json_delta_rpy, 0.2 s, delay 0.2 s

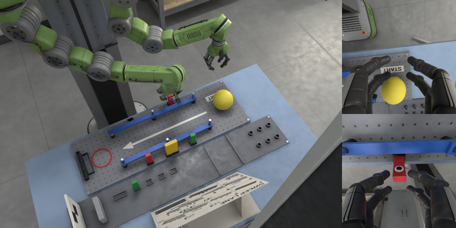R 272 266 84, -34 0 -94, 0 -100 0, 34, tips 18 -25 146, 18 25 146, -18 23 147, -18 -23 146. L 257 533 140, 0 0 -100, 14 99 0, 32, tips 18 24 147, 18 -24 146, -18 -24 147, -18 24 146. Base. Camera 1096 -37 1325, -49 18 -85, 42 91 -5

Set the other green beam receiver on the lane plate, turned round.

{"right": {"position": {"x": 1.1, "y": -0.8, "z": 18.1}, "grip": 0.26}}
